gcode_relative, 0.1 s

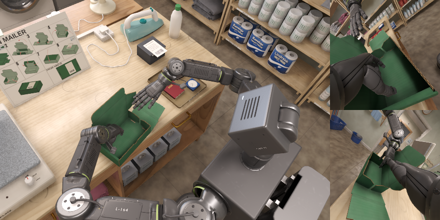R 516 -113 984, 3 24 -97, 14 96 24, 24, tips 46 87 62, 22 120 82, 3 129 86, -15 122 82, -33 104 71. L 518 95 924, -1 0 -100, -20 98 0, 42, tips 12 -2 104, 12 -76 106, 5 -37 62, -8 -34 54, -18 -32 49. Base. Camera 80 405 1945, 32 -46 -83, -74 -66 9

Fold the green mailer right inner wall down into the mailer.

T1 G91 G1 X-0.3 Y0.2 Z0.2
T2 G91 G1 X0.2 Y0.5 Z-12.3 A0.0 B0.0 C0.0 S42.0
T2 M100 (ring) 0.0 0.1 1.5
T2 M100 (little) -0.4 -0.2 1.0
